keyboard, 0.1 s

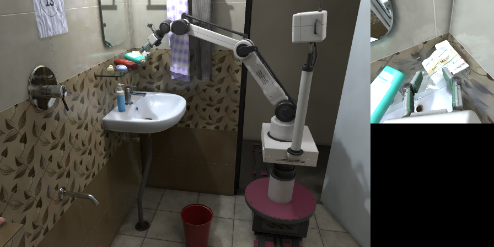R -285 366 2100, -67 66 34, 46 0 89, 54. Base. Camera 1567, 0 40 92, 100 1 0

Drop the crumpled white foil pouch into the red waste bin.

> a2 f6 w1
